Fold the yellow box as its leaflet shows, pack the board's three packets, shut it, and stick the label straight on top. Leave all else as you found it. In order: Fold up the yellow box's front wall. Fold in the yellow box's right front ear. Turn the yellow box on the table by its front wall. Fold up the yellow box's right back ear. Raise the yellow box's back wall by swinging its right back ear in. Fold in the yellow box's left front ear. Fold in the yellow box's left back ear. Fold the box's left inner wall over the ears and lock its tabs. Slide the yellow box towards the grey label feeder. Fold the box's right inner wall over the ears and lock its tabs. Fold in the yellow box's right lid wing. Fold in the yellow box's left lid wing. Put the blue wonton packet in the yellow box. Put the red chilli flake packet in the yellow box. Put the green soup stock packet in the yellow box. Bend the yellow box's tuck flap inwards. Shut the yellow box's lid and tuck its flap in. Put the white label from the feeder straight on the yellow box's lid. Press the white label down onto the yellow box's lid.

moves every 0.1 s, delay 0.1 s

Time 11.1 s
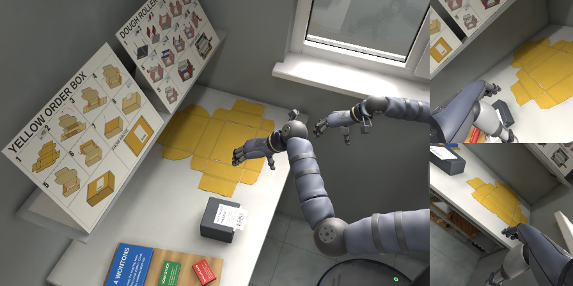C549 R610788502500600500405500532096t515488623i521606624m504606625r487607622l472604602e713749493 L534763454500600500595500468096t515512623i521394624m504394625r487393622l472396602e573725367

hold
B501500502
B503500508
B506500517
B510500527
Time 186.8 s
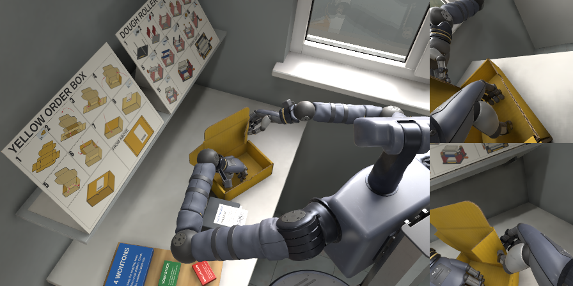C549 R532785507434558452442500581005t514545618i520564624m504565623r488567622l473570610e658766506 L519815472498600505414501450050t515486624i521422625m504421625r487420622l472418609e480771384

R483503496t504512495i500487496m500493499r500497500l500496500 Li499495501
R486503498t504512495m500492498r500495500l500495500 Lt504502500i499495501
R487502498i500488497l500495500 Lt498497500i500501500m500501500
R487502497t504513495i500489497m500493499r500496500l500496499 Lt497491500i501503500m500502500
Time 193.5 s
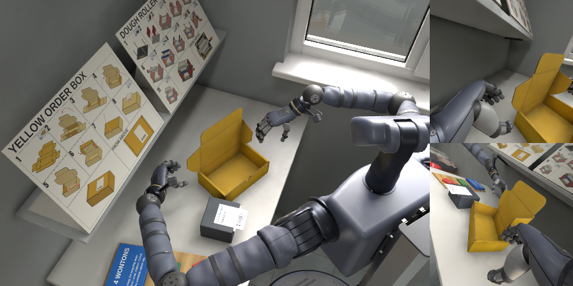C549 R555789502481597486404479480075t515502624i521592625m504591626r487592622l472594608e665753510 L472786458560565546545520413050t515486625i521421625m504421625r487420622l472418609e478745341

R492504482512486500500 L485503519498488487500
R491504481512486500500 L485503519498487487500e496506514
R490504481512487500500t500496500i500504500m500504500r500504500l500503499 L487502518498488488500
R487504480512487500500t500495500i500505500m500506500r500505500l500504498 L492500511499493493500
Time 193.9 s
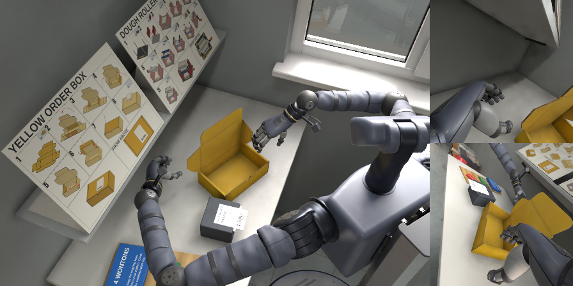C549 R551792494483599503412486454075t515502624i521592625m504591626r487592622l472594608e659752511 L464787468562553557566504425050t515486625i521421625m504421625r487420622l472418609e477750347

R482504479511487499500
R471504476509489499500e462495501 L500501499500499500500
R461505474508491500500
R458509476507492500500
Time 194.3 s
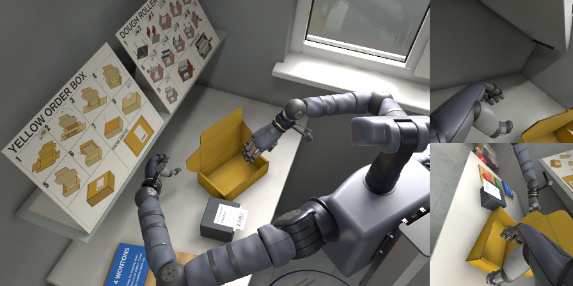C549 R540793484482597515422496437085t515497624i521596625m504597626r487597622l473595607e646751511 L463787470562551560569501428050t515486625i521421625m504421625r487420622l472418609e476751349

R462517481505493499500
R471530492501496498500 L500499500
R480538501498499498500
R490527503
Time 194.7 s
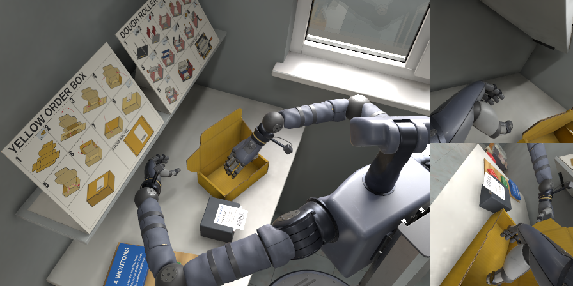C549 R525804478484597518428501431085t515497624i521596625m504597626r487597622l473595607e627754507 L463787469562551560569501428050t515486625i521421625m504421625r487420622l472418609e476751349

R498509501499501500500
hold
R501499500
hold
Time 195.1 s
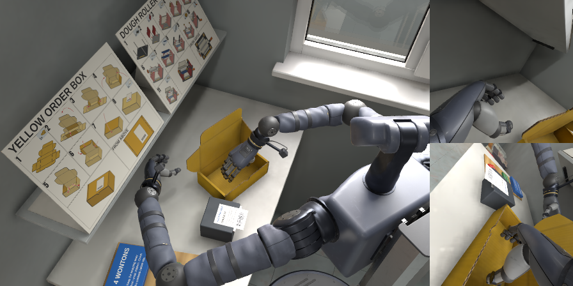C549 R524808479484597517427500431085t515497624i521596625m504597626r487597622l473595607e624758505 L463786470562551560569501428050t515486625i521421625m504421625r487420622l472418609e476751349

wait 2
R502498498
R503498498
R502499499
hold
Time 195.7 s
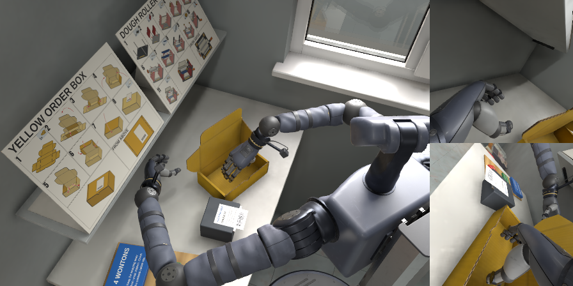C549 R524808478484597517427500431085t515497624i521596625m504597626r487597622l473595607e625758505 L463786470562551560569501428050t515486625i521421625m504421625r487420622l472418609e476751349

hold
R498511499e497503498 L499500500
R497522498500501500500e496508496 L499500501500501500500
R498523499e498510496 L499500502
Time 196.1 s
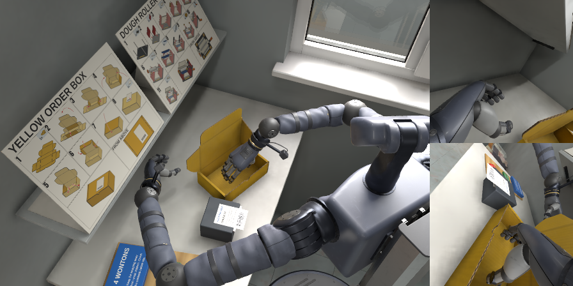C549 R524809478484597517427500431085t515497624i521596625m504597626r487597622l473595607e624758505 L463786470562551560569501428050t515486625i521421625m504421625r487420622l472418609e476751349

R500518501500501500500 L500500503500501500500
R502515502 L505500506
R503520503 L510500509
R502520503 L516501510
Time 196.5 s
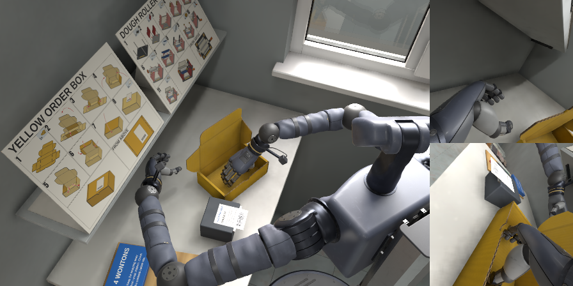C549 R523815477483597517426498432085t514497624i520597625m504597626r487597622l473595607e624761504 L464786471563551559568502427050t515486625i521421625m504421625r487420622l472418609e476752351

R502520504 L521503508
Rt503500501 L522502498
Ri503501501 L522501488
Rt504501501 L525501488
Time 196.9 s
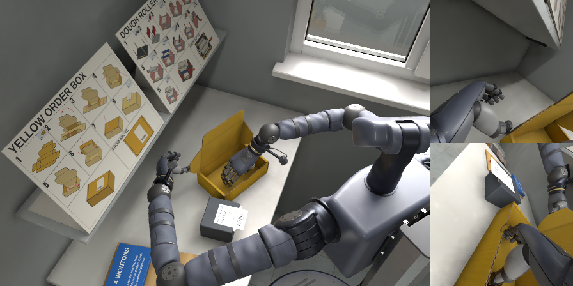C549 R523815477482597517426498432085t513496624i519596625m504597626r487597622l473595607e624762504 L474786471562551559568502427049t514485624i521421625m504421625r487420622l472418609e476750349

Rt504501500i504502501 L527501496t501499500i500502500m500502500r500502500l500503500
Rt503502500i502499500 L526502504t502497500i500503500m500501500
Rt502507501i501497500m500498500 L524502509t503492499i500506499m500503500r500506500l500506500
Rt502512502i501494500m500497500 L519501511t503482496i500511498m500506499r500506500l500505500
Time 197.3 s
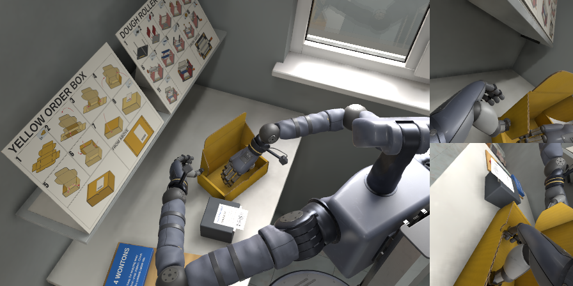C549 R523815477482597517426498432085t513497624i520596626m504597626r487597622l473595607e625762504 L486786469562551559568502427041t513479624i521423625m504422625r487422622l472421609e477746345

Rt502512502m500497500 L514501511t504473492i499516497m500510498
Rt502509501i502496501 L510502511t503479494i499513498m500509499
Rt503506501i502497501 L508502512t503484495i500512498m500506499r500504500l500504500
Rt502505501m500501500 L506502512t503491497i500510498e498503509
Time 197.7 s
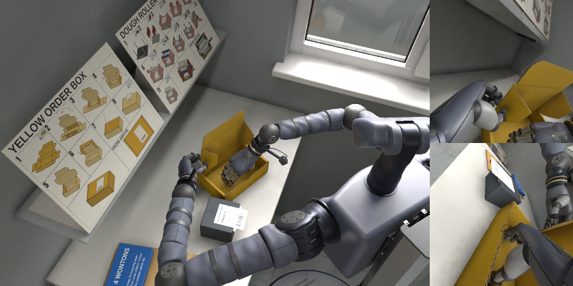C549 R524815477482597517426498432083t513497625i519596625m504594626r487597622l473595607e624762504 L492786472563551559568502427010t515458619i520434624m504431624r487427622l472425609e476746348

Rt502504501i502498501 L506502512t502494498m500503499
Rt502503501i502499501m500502500 L505502513t502495498i500509497m500503499
Rt502502500 L505502513t503490496i500514496m500509498r500503500l500503500
Rt502503500 L503502512t503489496m500507499r500507500l500507500
